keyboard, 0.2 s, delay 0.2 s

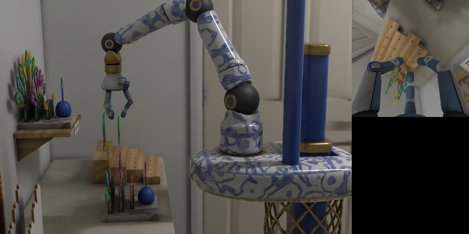R -219 360 1812, 1 100 1, -100 2 -8, 35, tips 0 -26 147, 22 13 146, -22 13 146. Base. Camera 1394, 0 20 98, 100 1 0

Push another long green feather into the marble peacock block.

> a3 f6 w34 k2 x1
